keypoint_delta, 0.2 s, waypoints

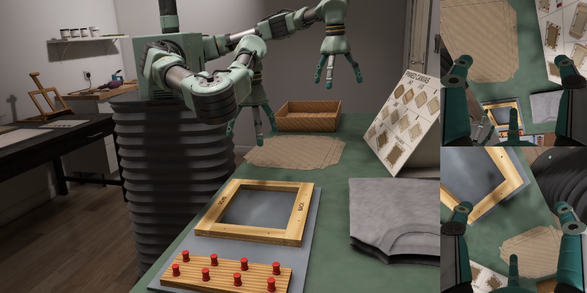R 79 286 1031, 0 100 0, -9 0 100, 142, tips 0 -82 147, 71 41 147, -71 41 147. L 374 177 1224, 0 100 0, 100 0 1, 142, tips 0 82 147, 71 -41 147, -71 -41 147. Base. Camera 441, -2 29 96, 100 8 0

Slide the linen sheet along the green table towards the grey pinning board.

R536517564518501503479501497 L500500500 B500500500
